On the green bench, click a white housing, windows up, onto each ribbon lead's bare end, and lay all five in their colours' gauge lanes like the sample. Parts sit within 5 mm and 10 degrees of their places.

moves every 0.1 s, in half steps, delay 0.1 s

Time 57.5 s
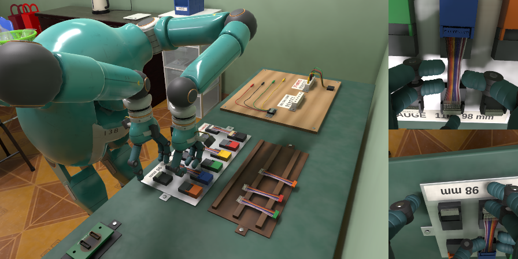C533 R462632400507599491558503582076t500453646i512546647m488545647e436541342 L488636399500600500447500415017t500517630i512484631m488484631e528555457

Rm500503500
hold
Rm500504500 Lt500495500i500504500m500504500
Lt500494500i500505500m500505500
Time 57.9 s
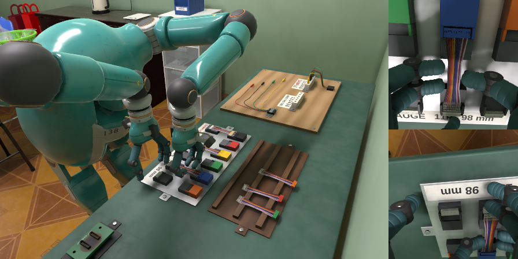C533 R462632400507599491558503582076t500453646i512546647m488545647e436541342 L488636399500600500447500415017t500517630i512484631m488484631e528555457

Li500505500m500505500
Lt500496500i500505500m500505500
Lt500501500i500501500m500501500
Rm500504500 Lt500499498i500502498m500502498
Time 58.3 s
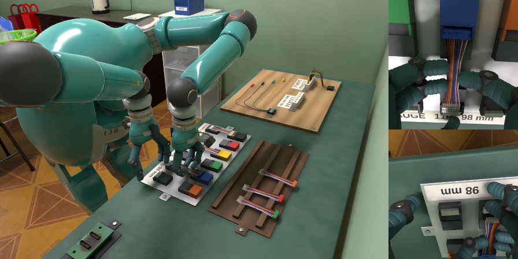C533 R462632400507599491558503582076t500453646i512546647m488545647e436541342 L488636399500600500447500415008t500513630i512488631m488488631e528555457

Lt500498497i500502498m500502498
L500500500
Rm500504500 L500498500498500499500t500496498i500503499m500503499
L500496500
